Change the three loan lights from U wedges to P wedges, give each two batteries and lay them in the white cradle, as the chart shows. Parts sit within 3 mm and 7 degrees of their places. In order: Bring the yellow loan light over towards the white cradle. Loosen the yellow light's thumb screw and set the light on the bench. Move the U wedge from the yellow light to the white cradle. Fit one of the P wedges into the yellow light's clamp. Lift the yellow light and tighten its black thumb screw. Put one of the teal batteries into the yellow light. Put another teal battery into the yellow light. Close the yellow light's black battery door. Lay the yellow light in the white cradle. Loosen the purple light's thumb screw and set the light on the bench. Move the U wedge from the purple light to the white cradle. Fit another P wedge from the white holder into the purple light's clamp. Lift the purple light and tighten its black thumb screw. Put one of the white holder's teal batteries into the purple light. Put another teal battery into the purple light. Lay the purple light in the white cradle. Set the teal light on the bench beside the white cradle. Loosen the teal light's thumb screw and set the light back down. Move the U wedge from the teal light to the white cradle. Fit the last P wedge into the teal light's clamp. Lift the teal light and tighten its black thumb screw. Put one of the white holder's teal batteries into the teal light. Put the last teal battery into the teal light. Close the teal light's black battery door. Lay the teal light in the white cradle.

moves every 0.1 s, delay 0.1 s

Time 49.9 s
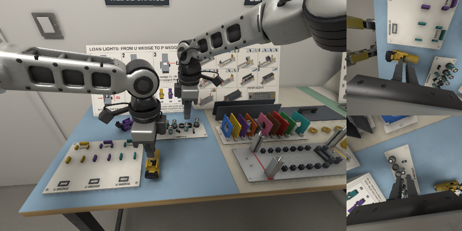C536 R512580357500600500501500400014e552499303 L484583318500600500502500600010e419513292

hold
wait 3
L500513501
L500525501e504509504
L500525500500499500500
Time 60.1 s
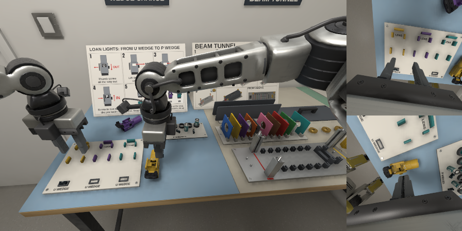C536 R490586318500600496503504600004e560516309 L430583320500600500600500498045e383519266

hold
hold
hold
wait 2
R493502500500500508500
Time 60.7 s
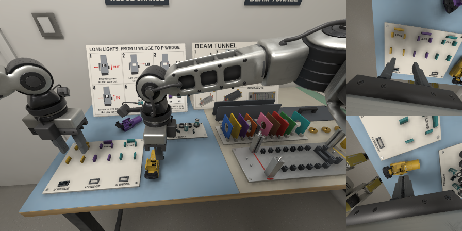C536 R490586318500600497502503600004e560516309 L430582320500600500600500498045e383519266

R487503500501500516500
R486504500501500518500
R488505500501500516500
R492507499500500510500
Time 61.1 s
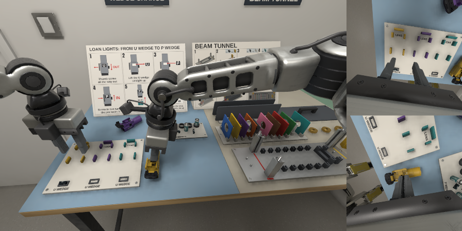C536 R485588318477597498501503600004e567521310 L430582320500600500600500498045e383519266

R497507500
R500505500
R500502501
R501501502
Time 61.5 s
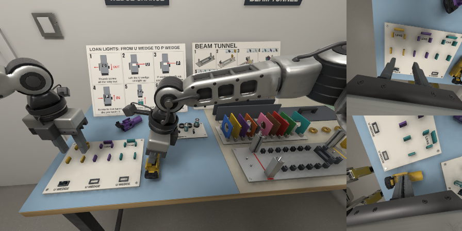C536 R484590318474596498501503600004e568523310 L430582320500600500600500498045e383519266

R501501504500500499500
R501501503500501493500
R500501501500501486500
R500500500500500482500
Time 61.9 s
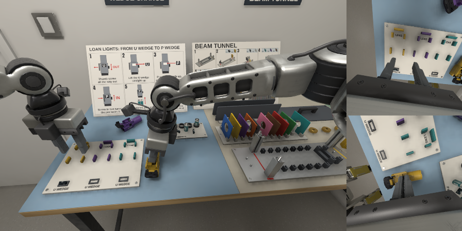C536 R484590319484599498502503600004e563521310 L430582320500600500600500498045e383519266

R500501500500500483500
R501500500500500489500
R501500500
R501501500
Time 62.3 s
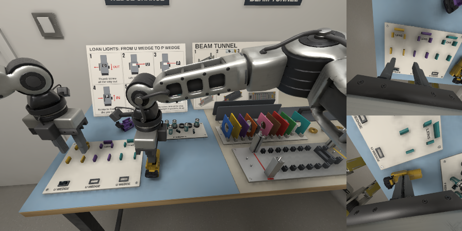C536 R485591319500600497503503600004e554519310 L430583320500600500600500498045e383519266

R501502500
R501502501
R501502501
R500503501
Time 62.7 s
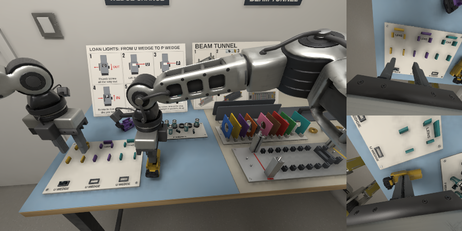C536 R485591319500600497503503600004e554519310 L430582320500600500600500498045e383519266

R500504500
R500505500
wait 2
R500501500498500500500
R500498500497500500500
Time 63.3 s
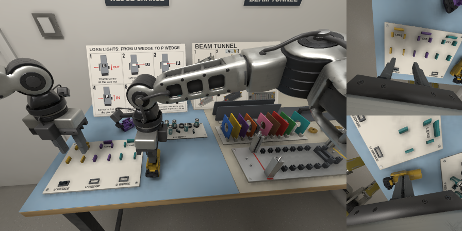C536 R485591319500600497503503600004e554519311 L430583320500600500600500498045e383519266

R501498501
R501499501499500500500
hold
R500501501
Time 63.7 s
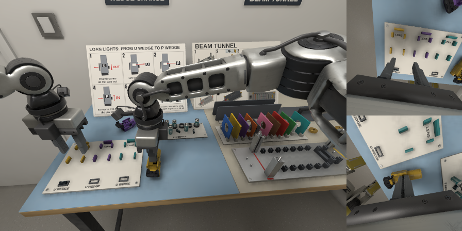C536 R485591319500600494503506600004e554520310 L430582320500600500600500498045e383519266

R500502500
R500502500
R500503500
R500503500
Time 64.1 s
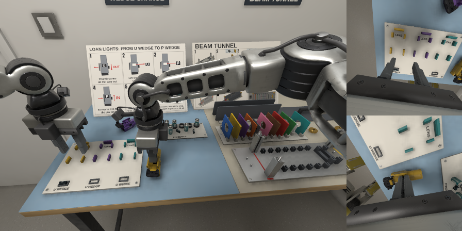C536 R485592319500600494503506600004e554520311 L430582320500600500600500498045e383519266

R500503500
hold
hold
R500501500e500496499
R500500500500500500510
